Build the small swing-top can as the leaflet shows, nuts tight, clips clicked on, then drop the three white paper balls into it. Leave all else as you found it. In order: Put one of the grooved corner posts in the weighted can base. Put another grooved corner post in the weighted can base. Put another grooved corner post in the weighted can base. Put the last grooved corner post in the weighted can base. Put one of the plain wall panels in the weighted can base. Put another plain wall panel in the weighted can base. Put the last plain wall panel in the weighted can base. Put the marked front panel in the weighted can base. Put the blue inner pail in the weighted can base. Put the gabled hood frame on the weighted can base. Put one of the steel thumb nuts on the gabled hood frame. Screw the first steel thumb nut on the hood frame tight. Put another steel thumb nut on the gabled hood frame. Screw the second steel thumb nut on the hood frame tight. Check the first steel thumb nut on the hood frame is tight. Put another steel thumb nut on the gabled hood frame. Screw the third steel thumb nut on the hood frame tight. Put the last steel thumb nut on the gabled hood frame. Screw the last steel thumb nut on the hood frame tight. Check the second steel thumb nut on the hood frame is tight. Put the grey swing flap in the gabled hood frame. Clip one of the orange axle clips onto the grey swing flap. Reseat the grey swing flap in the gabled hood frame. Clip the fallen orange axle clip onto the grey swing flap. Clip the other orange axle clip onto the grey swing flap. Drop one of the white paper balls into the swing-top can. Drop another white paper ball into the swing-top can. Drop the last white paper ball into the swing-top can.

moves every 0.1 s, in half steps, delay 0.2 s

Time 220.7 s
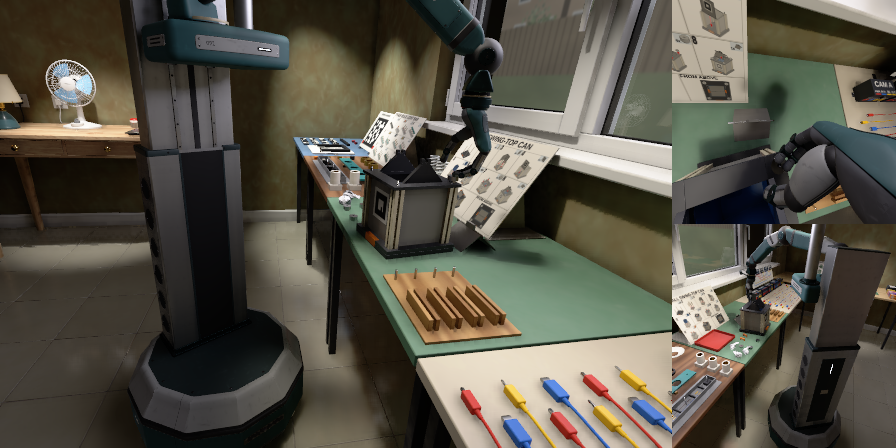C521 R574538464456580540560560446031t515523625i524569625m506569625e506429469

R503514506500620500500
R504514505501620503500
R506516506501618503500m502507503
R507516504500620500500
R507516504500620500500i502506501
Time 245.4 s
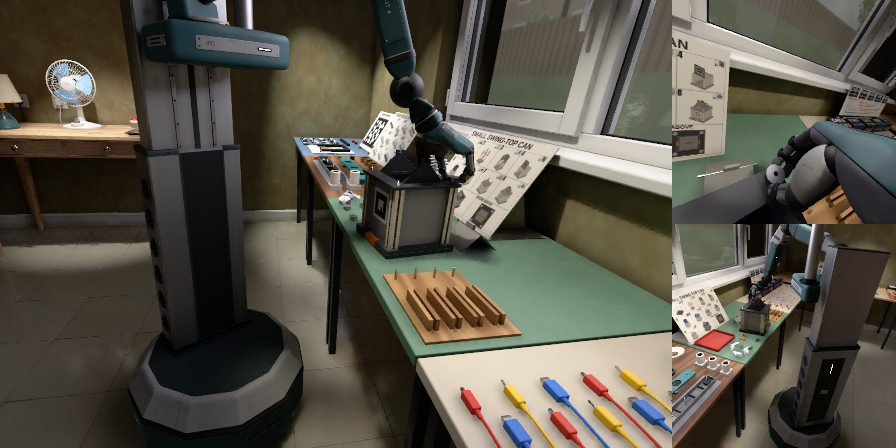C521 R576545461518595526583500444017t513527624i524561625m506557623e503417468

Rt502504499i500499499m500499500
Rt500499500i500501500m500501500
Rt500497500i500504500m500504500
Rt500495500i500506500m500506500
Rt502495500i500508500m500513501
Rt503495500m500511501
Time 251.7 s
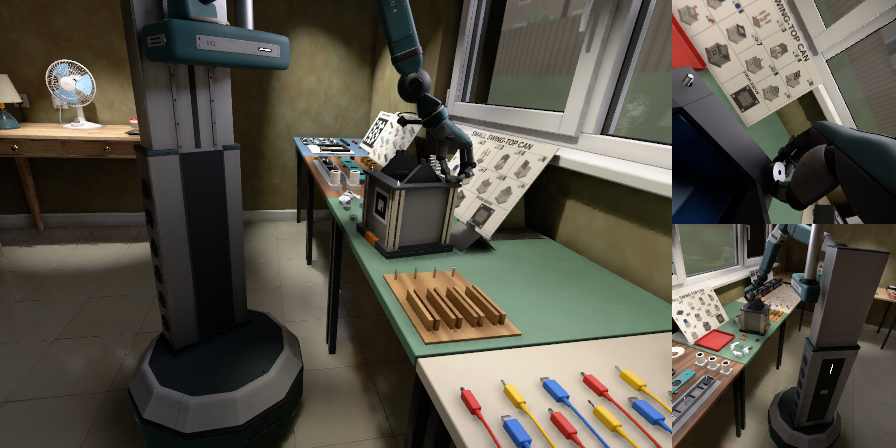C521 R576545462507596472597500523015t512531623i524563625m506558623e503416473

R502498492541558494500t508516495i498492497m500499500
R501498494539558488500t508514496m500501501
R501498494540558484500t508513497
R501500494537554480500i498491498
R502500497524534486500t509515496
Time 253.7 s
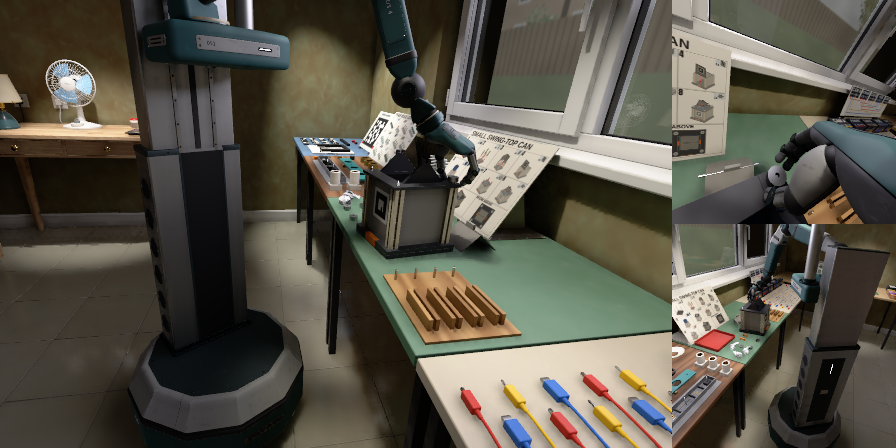C521 R576545462517595526583500444034t515521624i524571625m506570625e503417469

R503500511443428511500t498501500
R500502512442426508500
R497502510447432508500t498505500i500496500m500496500
R497502505466458506500t499509500
Ri500496500
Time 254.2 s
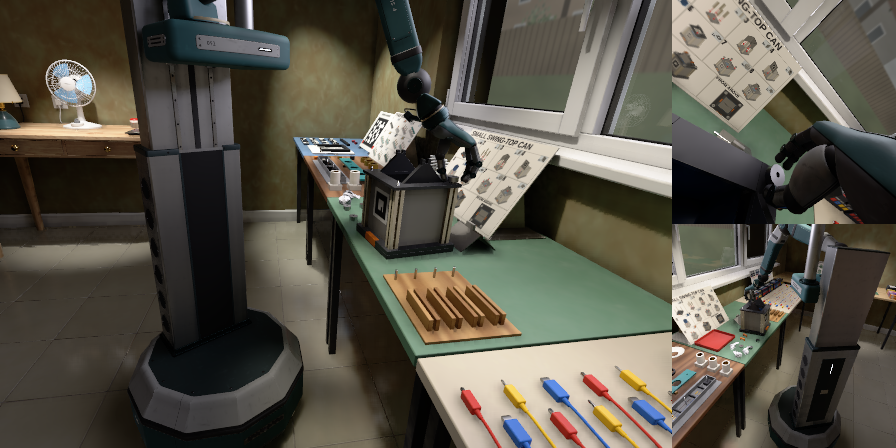C521 R577545462506598482600495507032t516523624i524571625m507571625e503416472

R502500501498498499500t500498500i500496500m500496500
Ri500496500m500496500
Ri500496500
Rt501508498i500498499m500499499
Rt502524494i499492497m499493497
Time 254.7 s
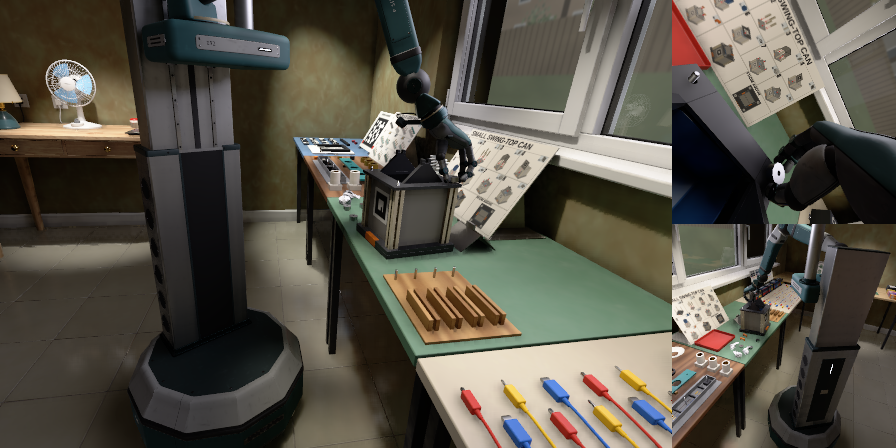C521 R576545462509595469597500526024t515525624i524565625m507565625e504416473

Rt504537486i498485494m499487493
Rt505537484i497483493m499486493
R502498501503504502500t506536484i497481492m500488494
R503498499519524504500t507533486i497481493m500491496
R505496496535544504500t508530487i497482494m500492497
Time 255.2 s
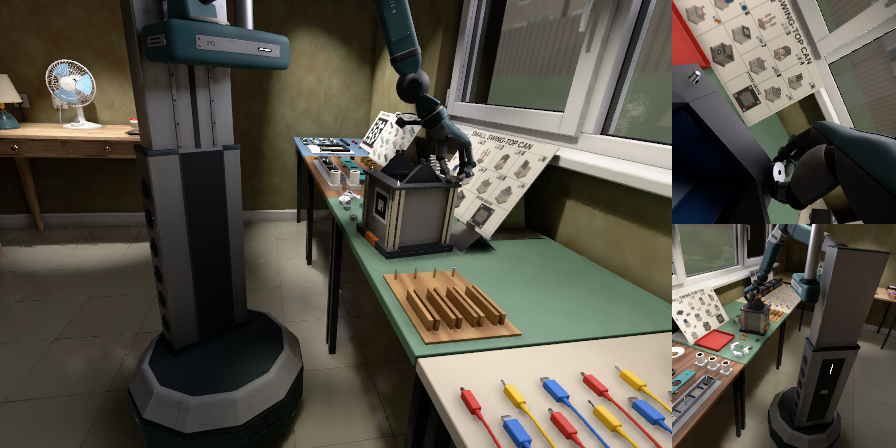C521 R576545462508595469597500526016t513531623i524563625m506559622e504416473

R504496493540554502500t509527490i497487496m499494498
R502498492542558499500t510522492i497489497m500496499
R501498494541558494500t510518494i498491497m500499500
R501498494541558489500t510514496i498493498m500501501
R501500494540558484500t510511497i498494498m500502501
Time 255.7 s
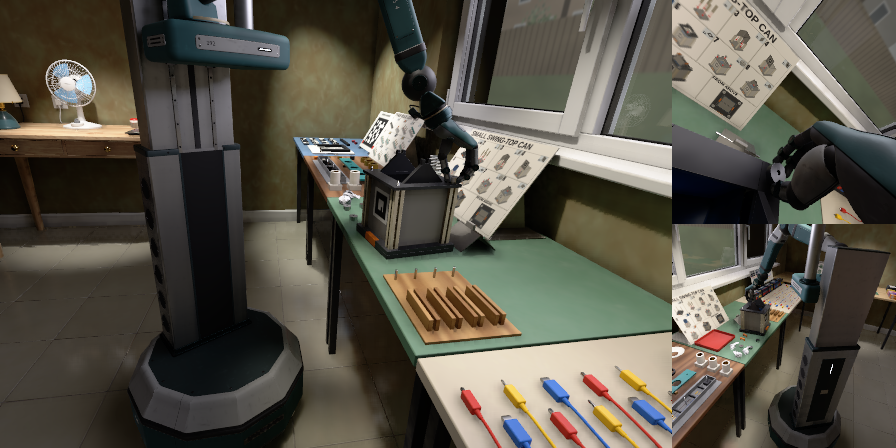C521 R576545462500600493600500493013t510532623i525563625m506557622e503416471

R500500496537554480500t511509498i498494498m500502501
R502500497524534486500i498492497
Rt511512497i498490497m501500500
Rt512518495i498489496m500497499
Rt512519494i498488496
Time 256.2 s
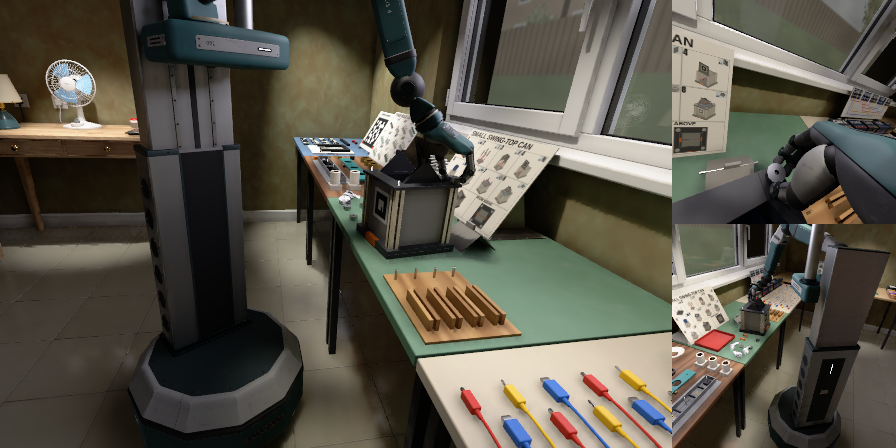C521 R575545462517595526583500445016t510530623i524564625m506559623e503417469

Rt509515496i499491497
Rt503505499i500497499m500499500
Rt500499500i500501500m500502500
Rt500496500i500504500m500504500
Rt501495500i500506500m500506500
Rt505494500i500506500m501510501
Rt507495501m501508502
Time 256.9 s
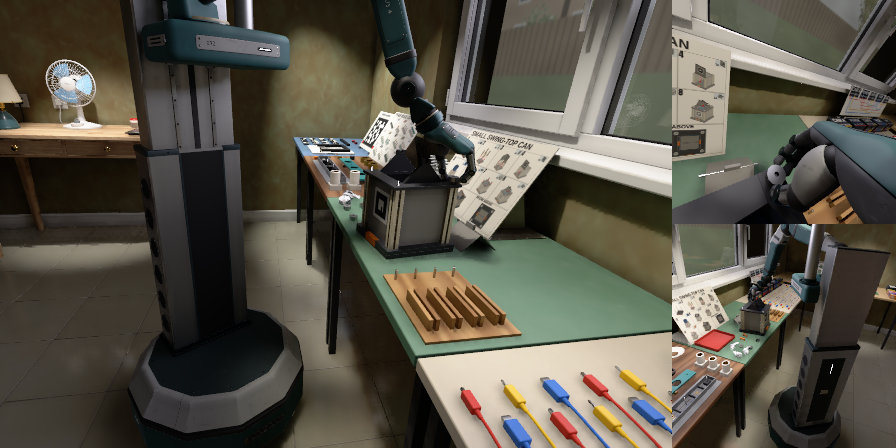C521 R576545462517595526583500444021t508527623i523565625m506561623e503417469

Rt508496501m500506502
Rt504499501
Rt501501500
hold
Rt499501500
hold
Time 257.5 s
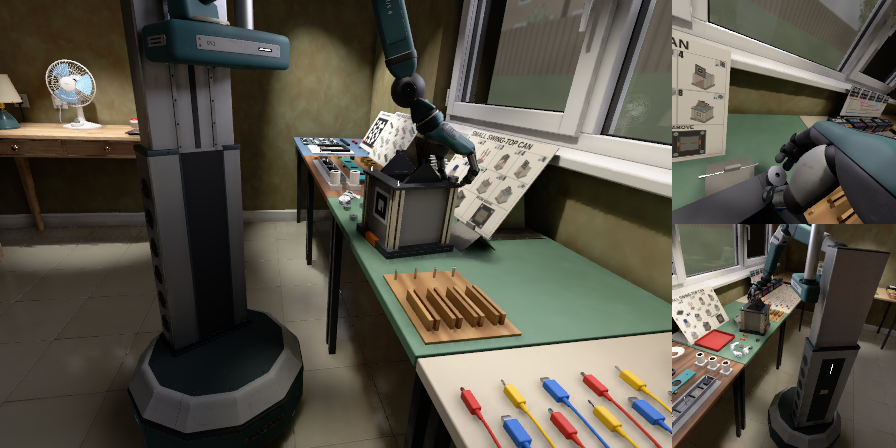C521 R576545462518595526583500444033t516522624i523570625m506570625e503417469

R500498500
R500486500
R500470500t500498500i500502500m500503500
R500450500
R497432501
R486426513497496501500
R472430525495490501500
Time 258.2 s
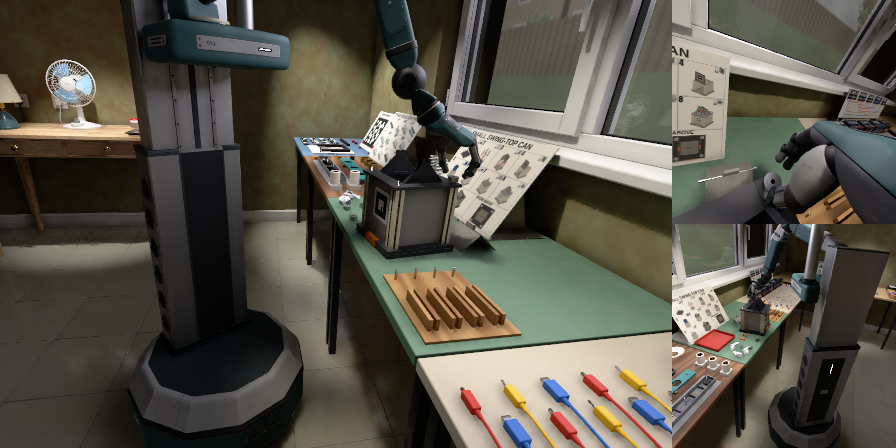C521 R576538462518595526583500444036t515521624i523572625m506572625e501412469

R451456545491482504500
R433484563487474506500
R427498571487470506500
R424500572487470506500
R424500572486468504500
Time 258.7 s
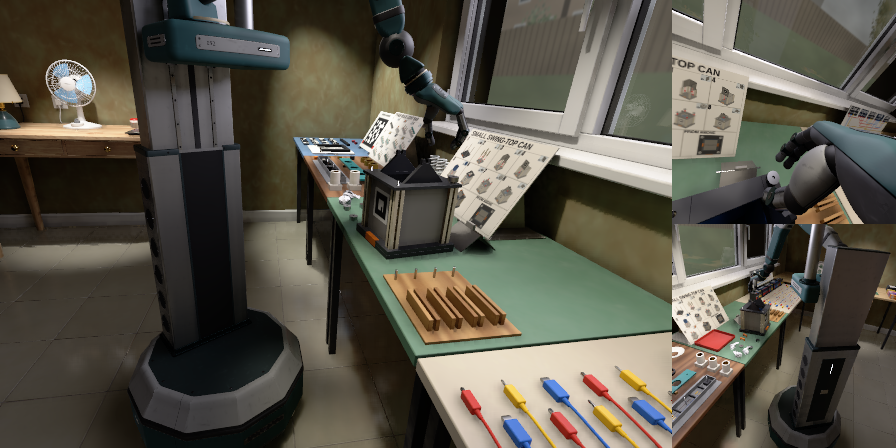C521 R566525470513597522589498455037t515520624i523572625m506573625e494396474

R426500573486468504500
R427500571488468505500
R428502569488468505500
R430502568488466505500
R431504567489466503500
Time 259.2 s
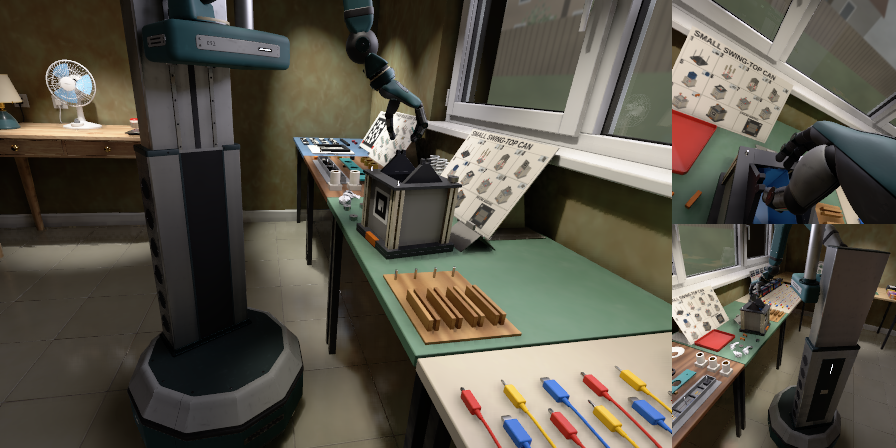C521 R545524488504599511599498484037t515520624i523572625m506573625e489389484

R433516563490468501500
R438534559490468501500
R451556548492474502500
R467570534495482501500
R482580519
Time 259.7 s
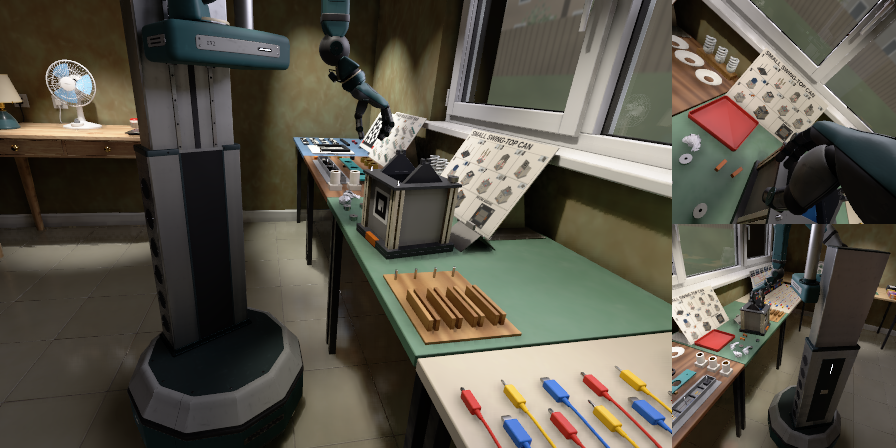C521 R526528504501600500599499515037t515520624i523572625m506573625e488388494

R492584509500496500500
R498584503
R499584502
R499584502
R500584500
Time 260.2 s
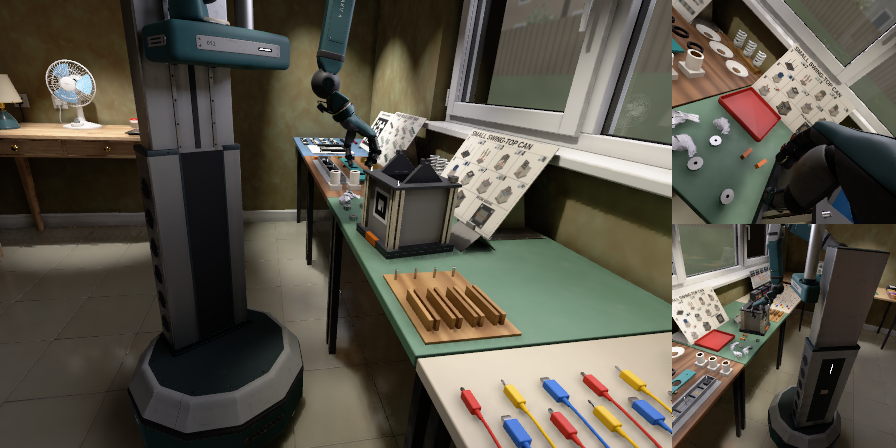C521 R522550509500600498597500524037t515520624i523572625m506573625e500409500

R500584500
R498580499
R500566500
R500546500
R498524499
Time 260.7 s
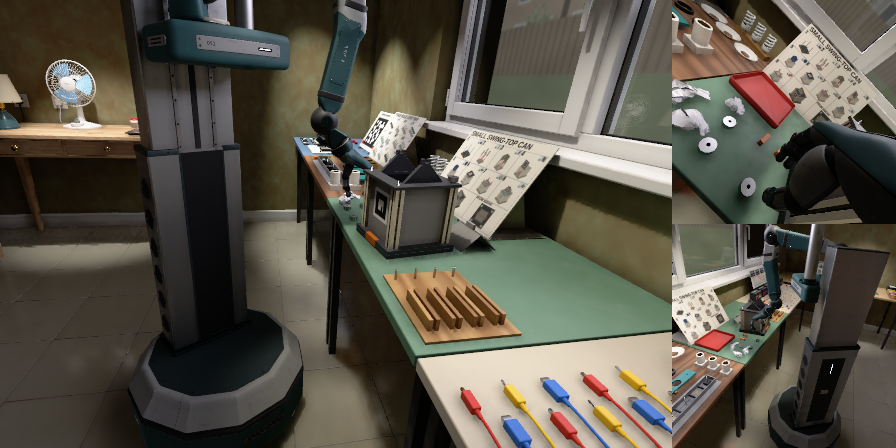C521 R522571509500600498597501524037t515520624i523572625m506573625e506433502

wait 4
R500500500
hold
hold
R497526505503502499500
R497552510504504500500
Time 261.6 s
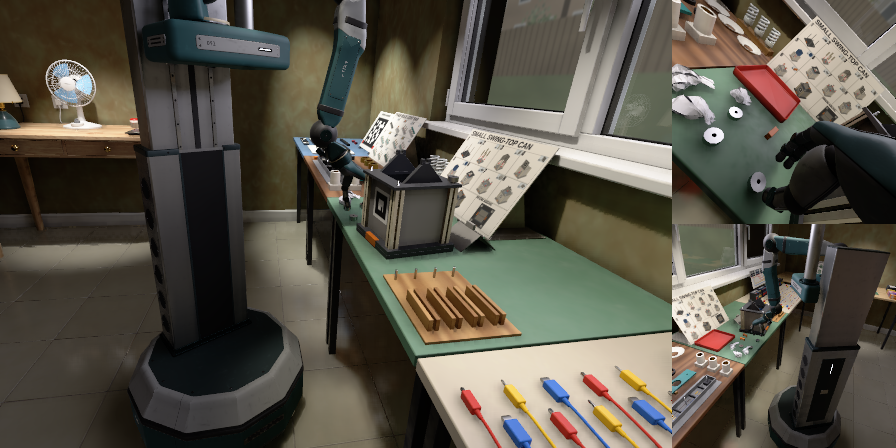C521 R522580509500600498597500524037t515520624i523572625m506573625e507439502

R498554508
R498540503
R498522499
R500506500
Rt500501500
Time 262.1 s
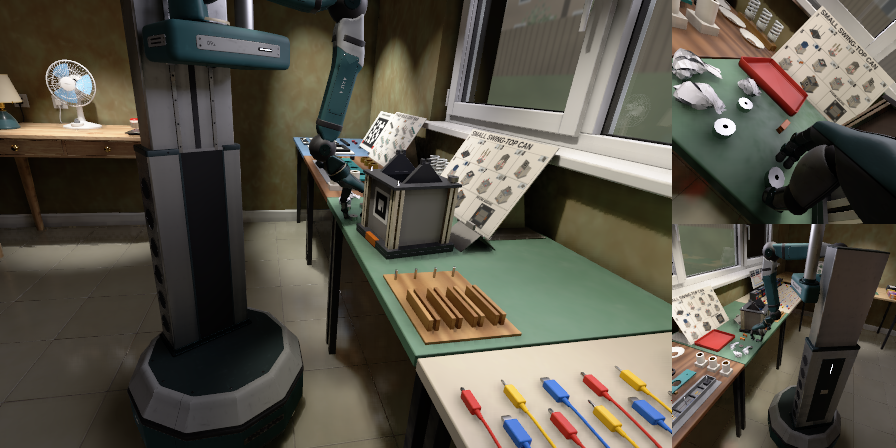C521 R521589510500600500598500522037t515520624i523572625m506573625e506450503

R500502500500500500500t500506500i500495500m500495500
Rt500503500i501500500m500499500
Rt501513498i500496499m500495499
Rt502524494i499491498m500491497
Rt503530491i498487497m500487496
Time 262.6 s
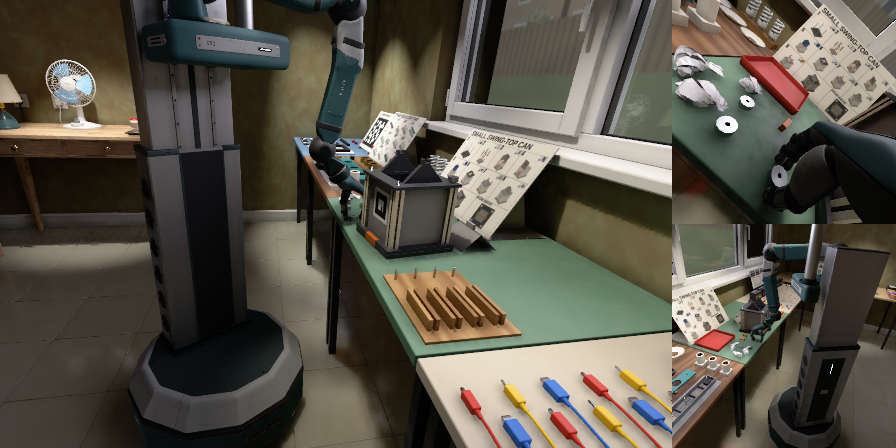C521 R521590510500600500598500522034t515521625i524570625m506571625e506450503

Ri499488497
Rt502520493i499487497m500490497
Ri498486497
Rt501514496i498489498m500493498
Rt502516495
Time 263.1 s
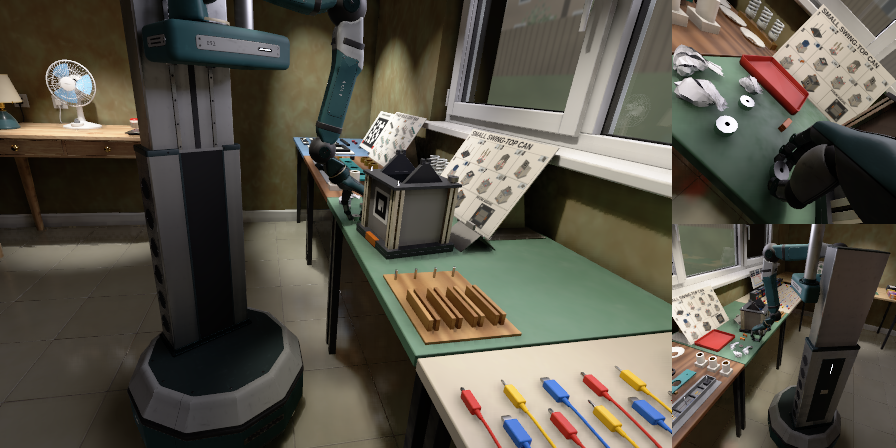C521 R521591510500600500598500522018t516533623i524567625m506565624e506451503

Rt502519493i498488497m499492497
R498500499t503522491i498487496m499491496
R498488499
R500472500t503521493i499486496m500490497
R499452506500498500500t502515495i499488497m500493498
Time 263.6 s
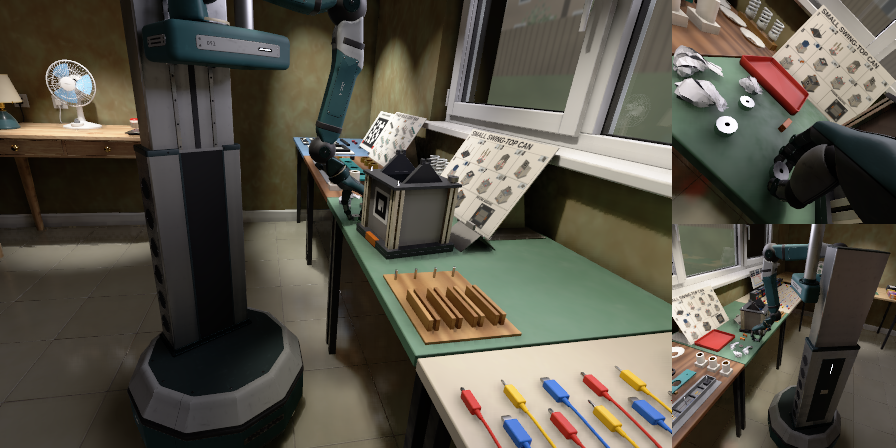C521 R521590510500600500598500522017t515533623i523566625m506564624e506451503

R495438516500496500500
R496428530500492500500t502517495m500493498
R502422536500490500500t502519493i498488496m500492497
R528424516500498500500t503522492i498487496m500491497
R553428489500506500500
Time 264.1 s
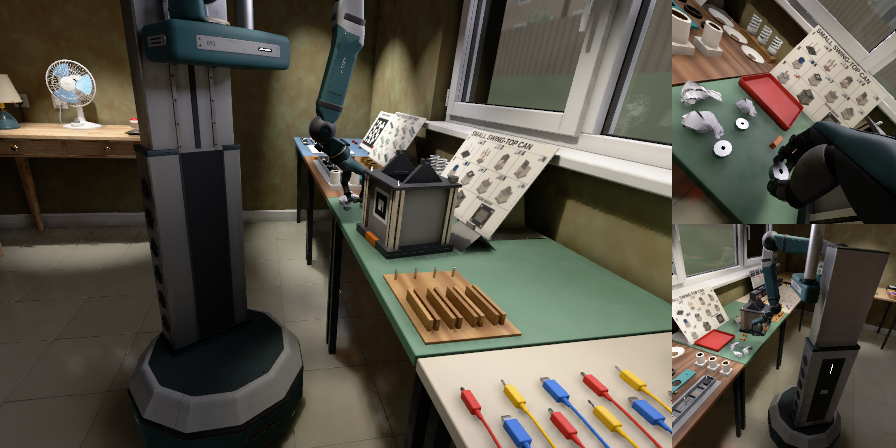C521 R520575515500600500596500526018t515532623i524566625m506564624e505437506

R567430472499512502500t503521492
R572430468500512500500t503520493m500492497
R574432469500512500500
R572432468500512500500t503519493i498488496
R573432466500510500500m500493497
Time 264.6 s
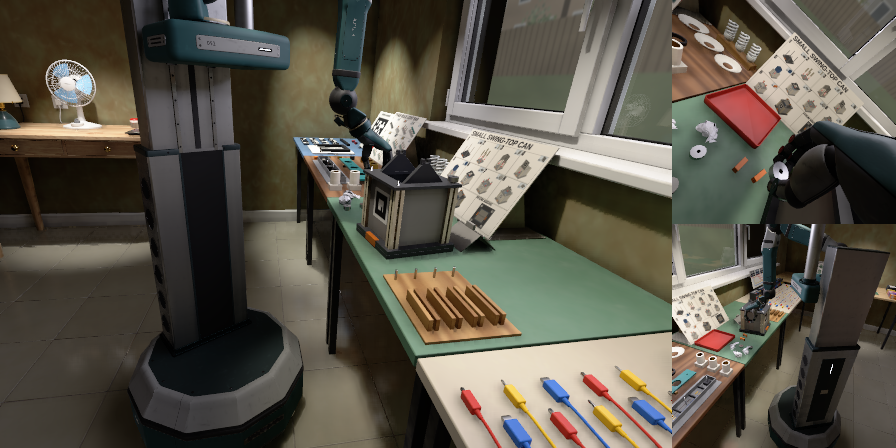C521 R536555511500600500598500519017t515532623i524565625m506564625e503416501

R571432465500510500500
R571432465500508500500t503518494i498489497
R570438467500508500500
R561464471500506500500
R545494478500504500500t502515495i498490497m500495498
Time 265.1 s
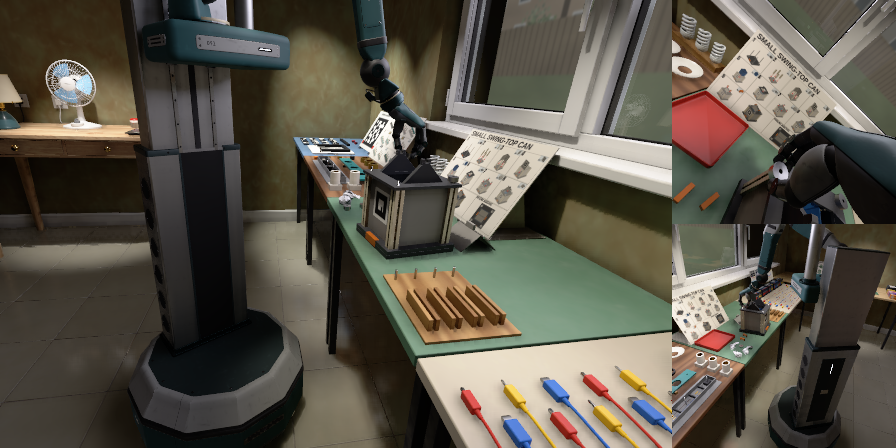C521 R554539503500600500599500511017t516532624i524565625m506564624e498402493

R526524487t501512497i498491498m500496499
R507540495
R501528498
hold
R498500499
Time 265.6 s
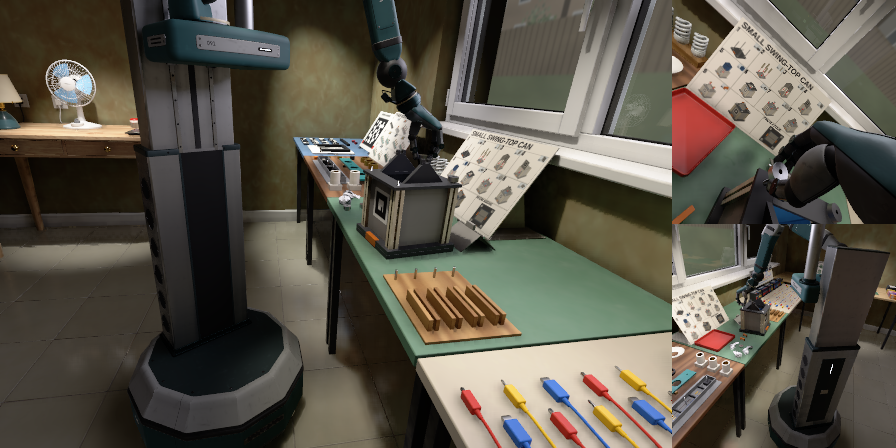C521 R564540498499600500600501507018t516531624i524566626m506564625e500406490

R498500499t502511497i499493498m500497499
Rt502510497
R500500500500500500500t502509497m500498499
hold
hold
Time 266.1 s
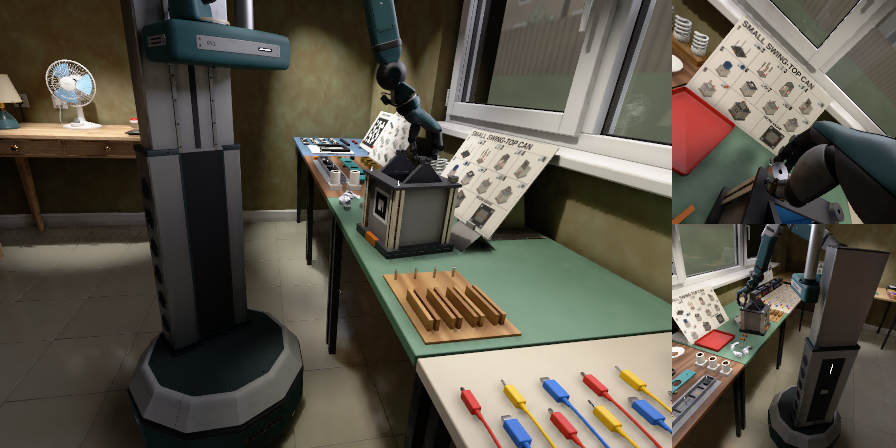C521 R564540498500600500600500507018t516531624i524566626m506564625e500407490

Rt501511497m500497499
Rt501512496i499492497m500496498
Rt501513496
Rt502514496i499490497m500495498
R498502496t502515495m500494498
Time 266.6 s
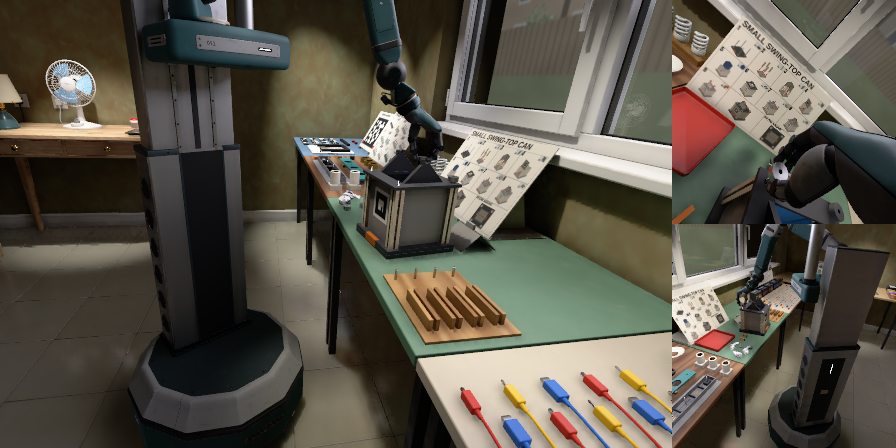C521 R564540498500600500600500507018t516531624i524565625m506564625e500407490

R496506495500502500500t502517495i498489497
R498508496
R498506499
R500506500t502516495
R500506500
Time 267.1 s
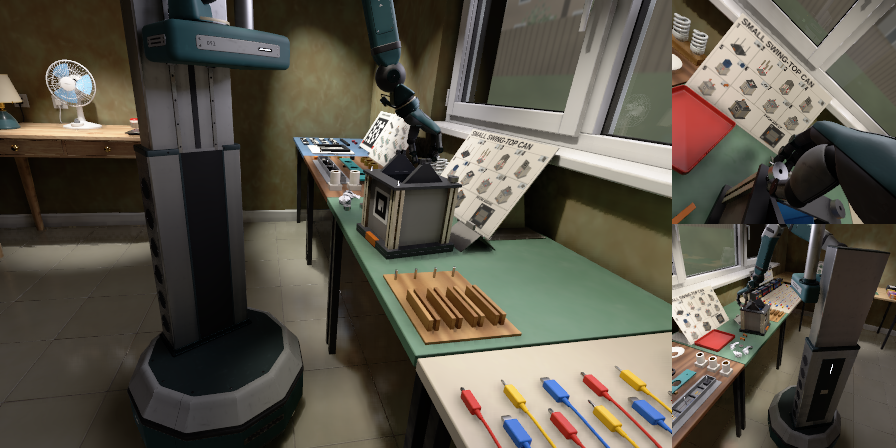C521 R563542498500600500600500507018t516532624i524565625m506564625e501407490

R498504499t502515495i498490497
R498506499t503517495i498489497
R498506499500500500500t503518494i498488497m500493498
R498506499t503520493i498487496m499492497
hold
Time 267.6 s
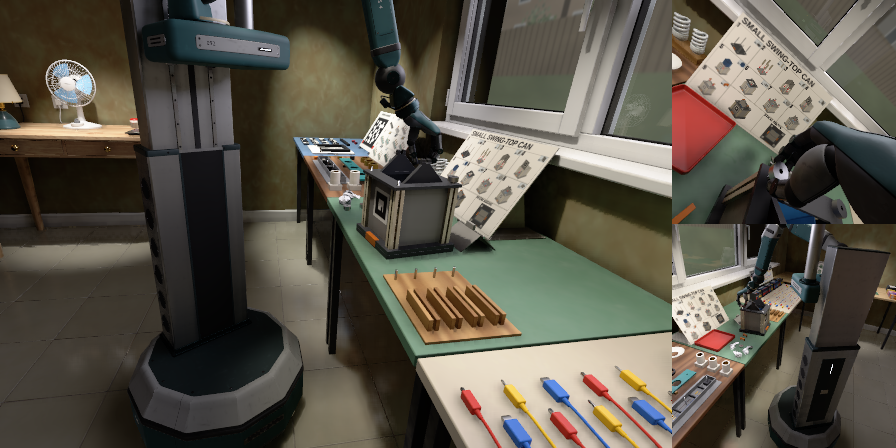C521 R563542498500600500600500507018t516532624i524565625m506564624e501408490

Rt503519493
Rt503518494m500493498
R501504498
R503502499
R502502501
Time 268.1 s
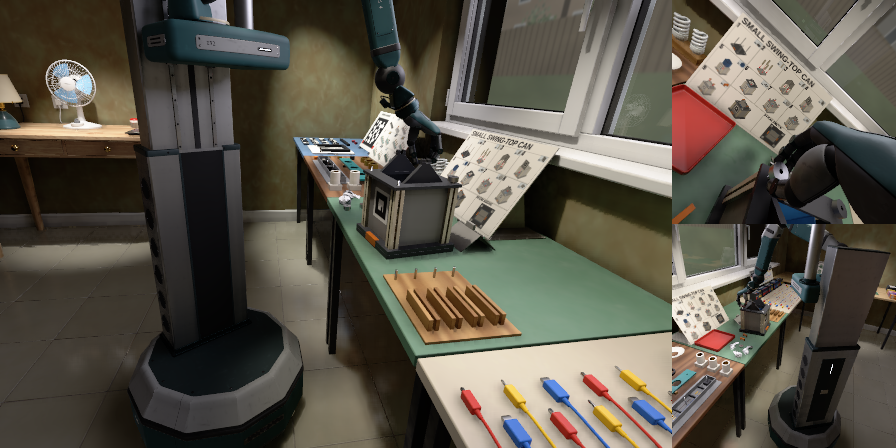C521 R564542498500600500600500507017t516532624i523565625m506563625e501408490

R498502503
R495502501t502517495i499488497m500494498
R493504500i499489497
R494504499m500495498
R496502495t501515495
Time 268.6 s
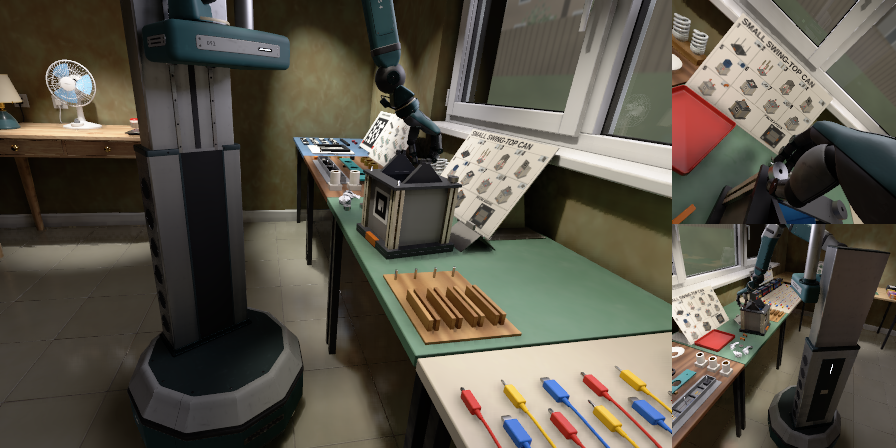C521 R564542498500600500600500507017t516532624i524566625m506563625e501408490

R499502495i498489497
R502500497t501509498i498492498m500498499
R504500498t501508498
R504500498t501509498
R503502499t501512497m500497499
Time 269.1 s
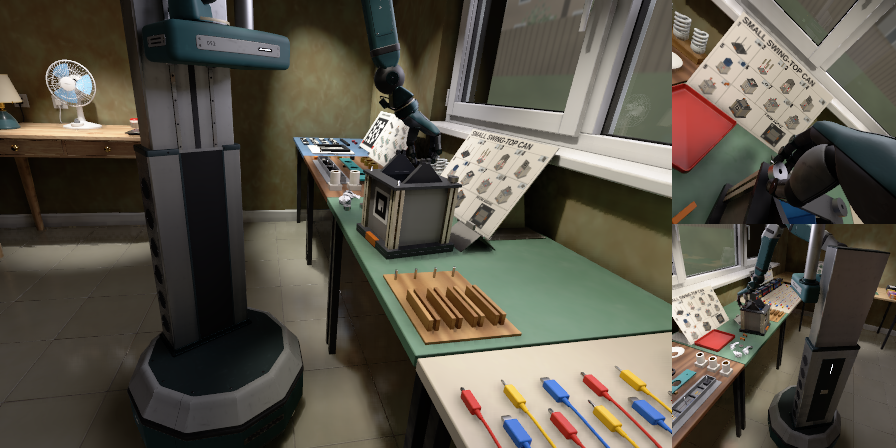C521 R563543498500600500600500507018t516531624i524566626m506563625e501408490

R500502500t501514496i499492498
R500502500
Rt500513496
Rt500507498i499494498m501500500
Rt500508497m500499499
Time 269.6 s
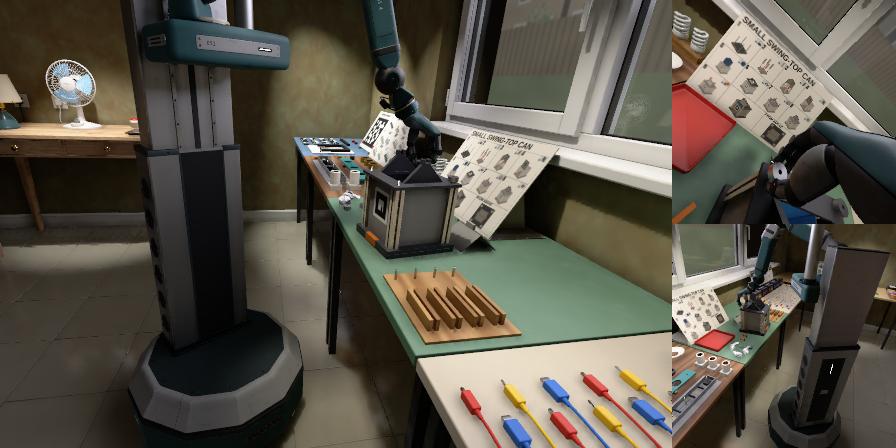C521 R563543498500600500600500507018t516531624i524565626m506563625e501409490

Rt501510497i499493498
Rt501509497i499494498
R500500500t501513496i499492498m500497499
R500502500t502519494i499489497m500494498
R500506500t502520494
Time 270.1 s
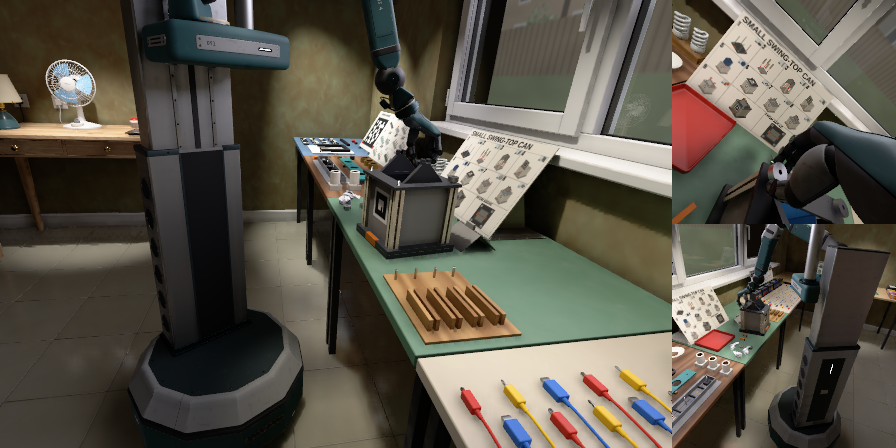C521 R563543498500600500600500507019t516530624i524565625m506563625e501409490

R501508498t502516495i498490497m500496498
R501506498t501514496i498491497m500497499
Ri498490497
R501502498t501517495m500497499
Rt502519494i498489497m500496499
Rt502518494i498490497
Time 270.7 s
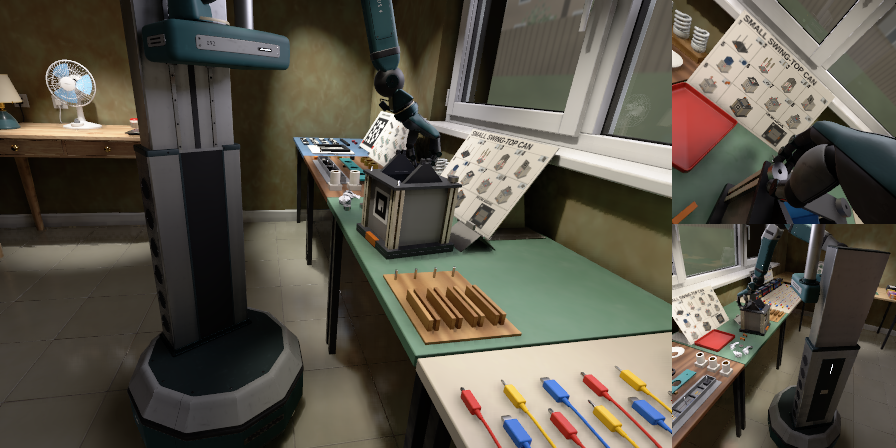C521 R563544498500600500600500507018t516531624i524565625m506562624e502410490

Rt501514496i499492498m500497499
Rt500504499i500497499m500499500
Rt500499500i500501500m500501500
Rt500497500i500503500m500504500
Rt500495500i500505500m500506500
Rt500494500i500506500m500506501
R500500500i500503500
Rm500503501
R500496500
R500478500
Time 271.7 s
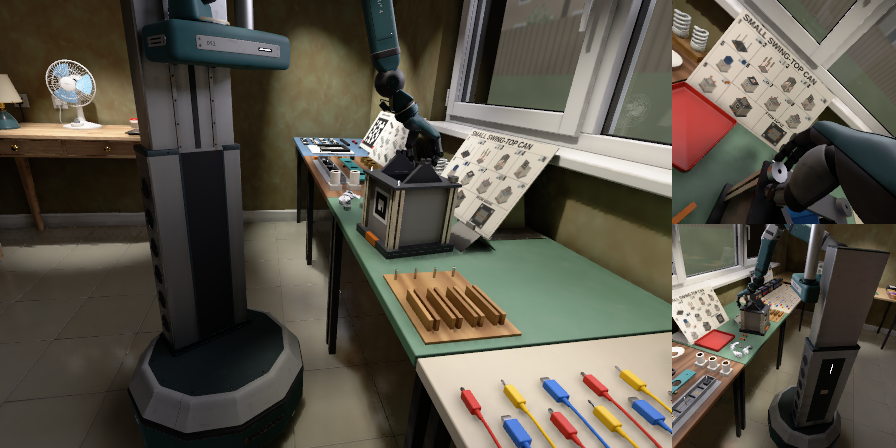C521 R563545498500600500600500506030t516525624i524570625m506568625e502410490

R500460500495494501500
R498462499474462508500
R499474497452428516500
R502486497443410518500
R502494497445404519500
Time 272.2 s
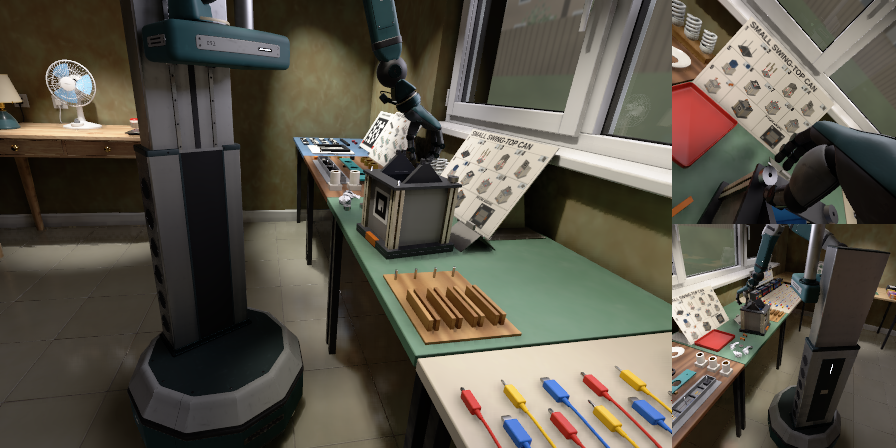C521 R563538497498600491598503518032t516523624i524571625m506570625e499405490

R502496497450400519500
R504496498453398521500
R504496500458398520500
R504496500463396520500
R504496500467396520500
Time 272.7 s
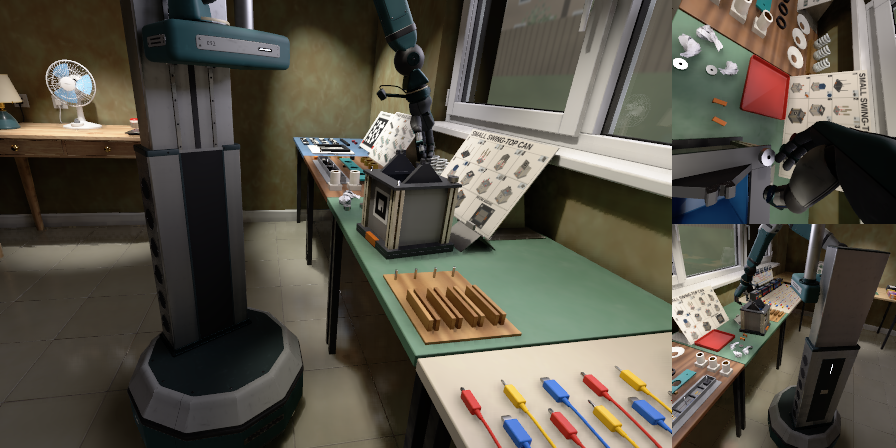C521 R564535494513584447546543578032t516523624i524571625m506570625e499405493

R504498500472396521500
R504498500476394521500
R505500503481394521500
R504506505485396521500
R502512504491404520500
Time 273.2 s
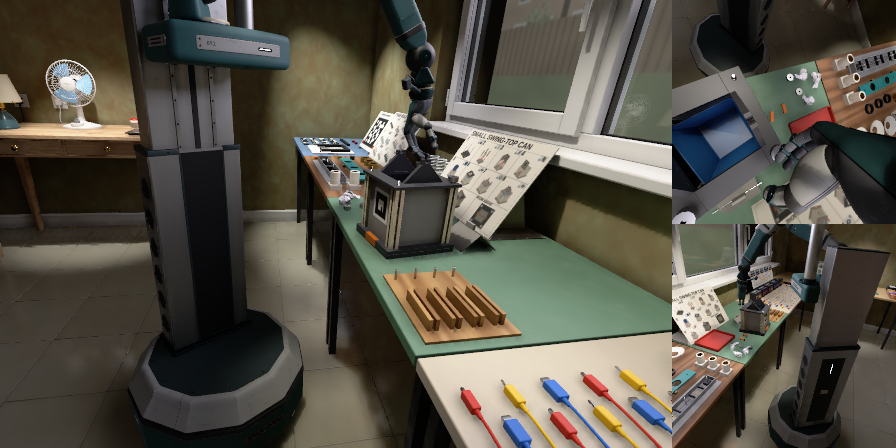C521 R567534495551574456458566562032t516523624i524571625m506570625e500407495

R502520501496440514500
R500522500500486504500
R498514499500546500500
R500510496500594500500i500501500
R502510497500614500500i500503501m500504501
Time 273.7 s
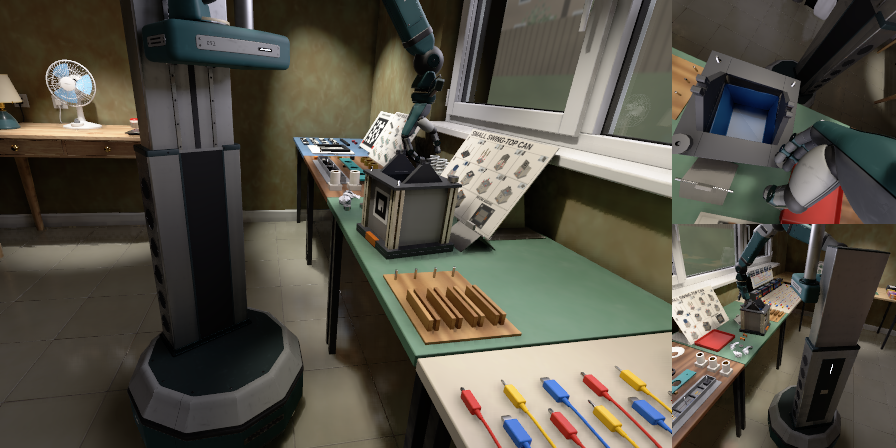C521 R568538497559580487422560517031t516523624i524569625m506568625e502412495

R500508496499620497500m500505501
R499508497499620497500i499504501m500506502
R499508497499620497500m500506502
R498508499501620498500i500505501m500506502
R498508499501620498500i500506501
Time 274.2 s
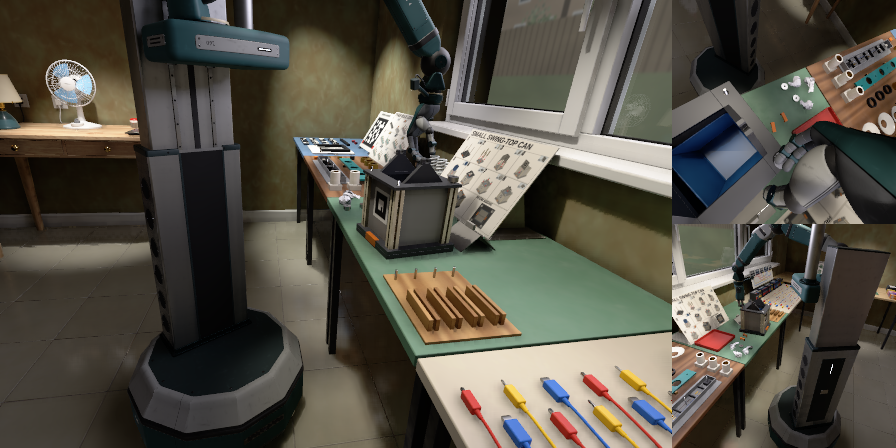C521 R566538495527580446463560571030t516523624i524568625m506568624e504417496

R497508498500620500500i501507501m500507502
R498508499500620500500
R497508501501620498500i501508501m500508502
R498508503501620498500m500509503
R498508503500620500500i502509501
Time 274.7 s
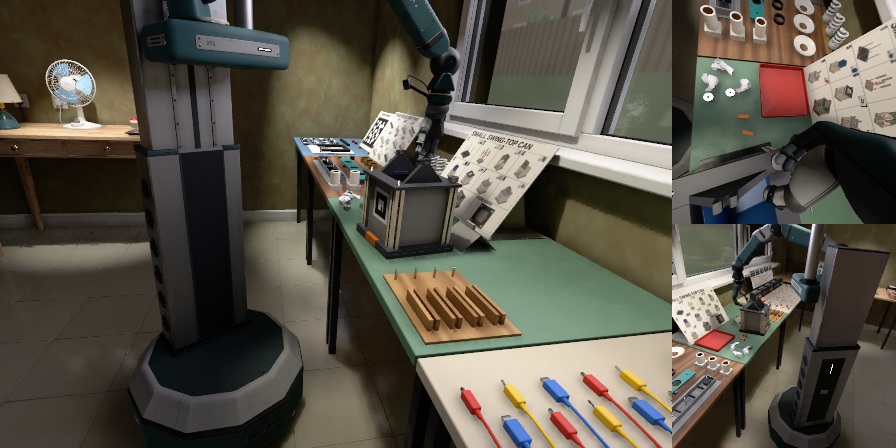C521 R562538496459580456554561559030t516523624i523567625m507568624e505420493

R498508503500620500500m500509503
R498510503500620500500i502509501m500509503
R500510504500620500500m500509503
R500510504501620503500i502509502m500510503
R500510507501620503500
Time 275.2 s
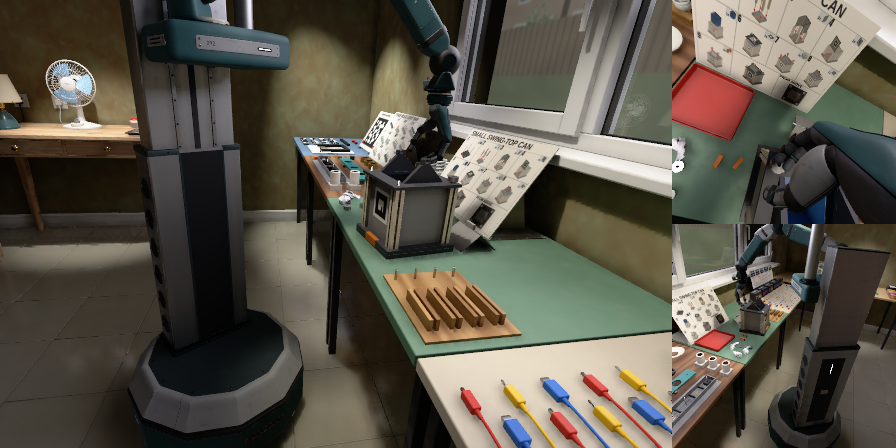C521 R561538499443580517577560478031t516523624i523569625m506569625e504417489

R500512507500618500500
R501512505500618500500
R503514506501620503500
R505514507501620503500
R506514506500618500500m501507503
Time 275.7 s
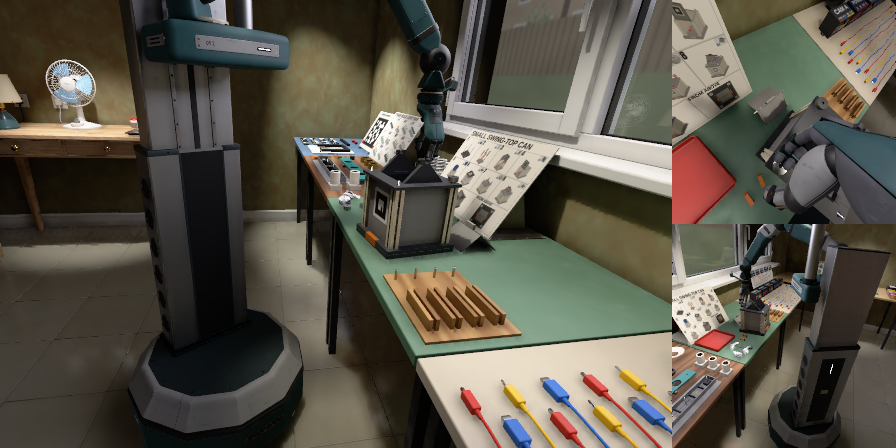C521 R564537501490580559515560421033t516523624i524571626m506571625e503412489

R508514507500618500500m501506503
R509514505500620500500
R508514502501612498500m501504502
R508506502499570497500i501505500
R509498505499518497500i501504500
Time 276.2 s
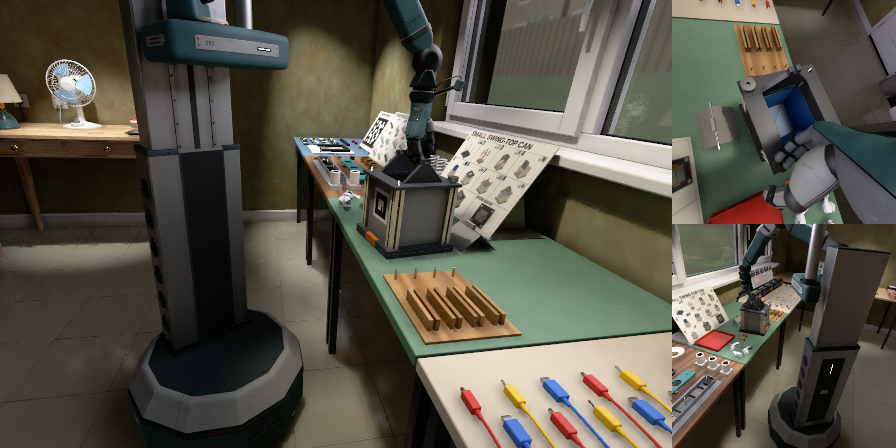C521 R566537499547580536435560452035t516523624i524572626m507573626e502410492

R506496506501456498500i500503500m500502501
R501498505501408498500i499500500m499500500
R498500503501388498500i499497500m500498499
R496500502501384498500i499495499m500496498
R496500500501384498500i499495499m500496498
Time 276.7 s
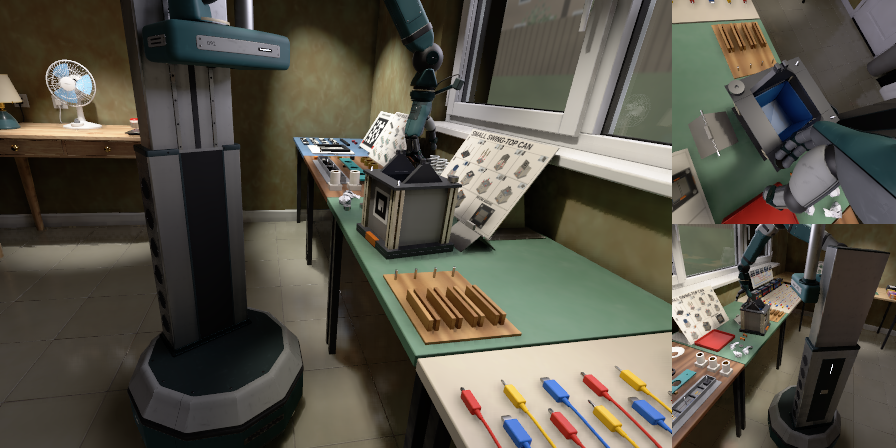C521 R567536501545580538438560449038t516523624i525576626m507575628e502410492

R496500500501382498500
R496500500501382498500
R494500499500384500500
R495500497500384500500
R495500497500382500500
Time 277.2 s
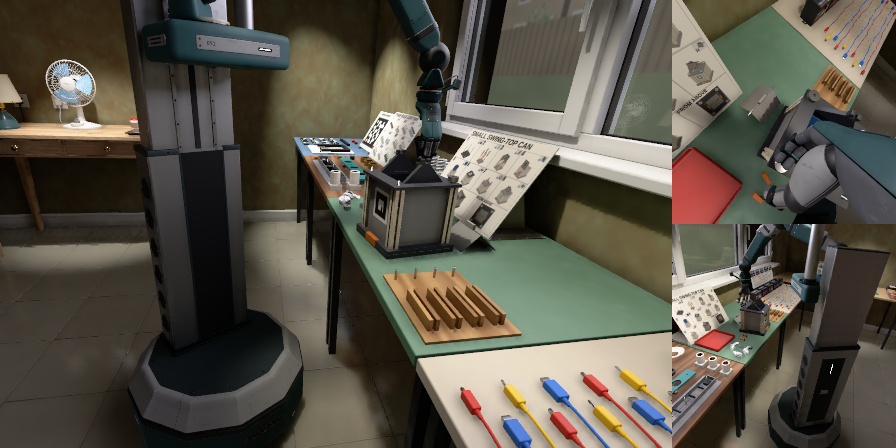C521 R564536502493580560509560421033t516523624i524571625m507571625e503412489

R496500495500382500500
R498500496500392500500
R498500496500432500500
R498500499
hold
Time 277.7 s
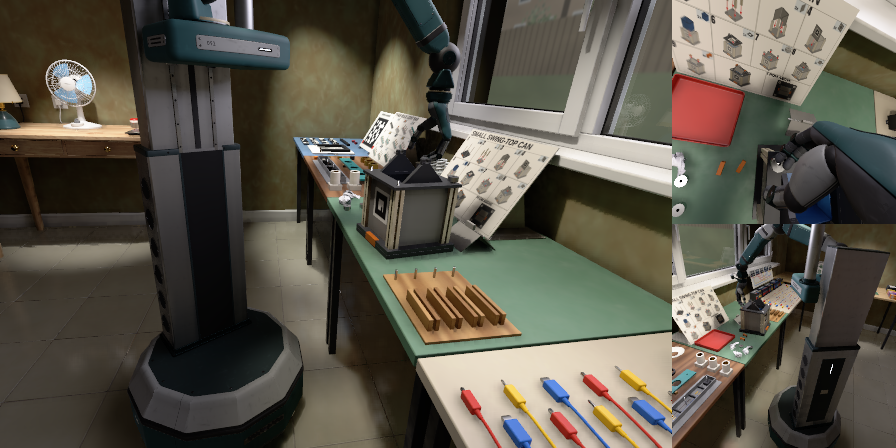C521 R561536499442580515577560479033t516523624i524571625m507571625e504416489

hold
R501500498500450500500
R500500496500402500500
R500500496500386500500
R500500496500384500500
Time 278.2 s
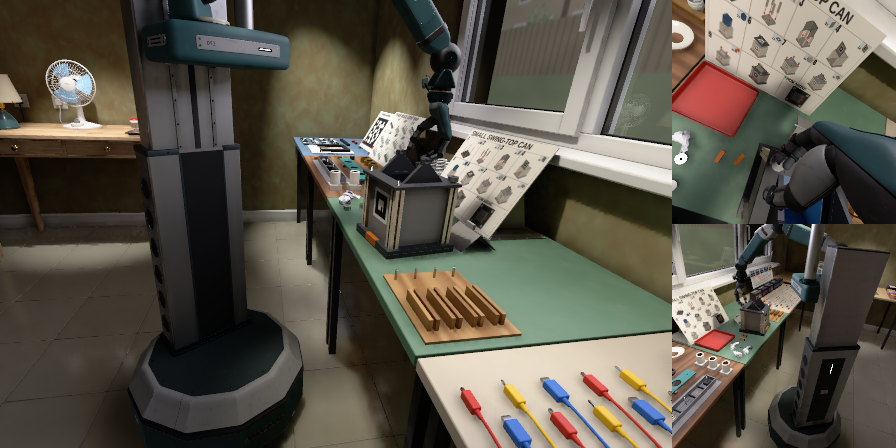C521 R561536498440580500580560500033t516523624i524571625m507571625e504417490

R503500495500382500500
R505500496500382500500
R504500498500384500500
R504500500500384500500
R504498500500382500500
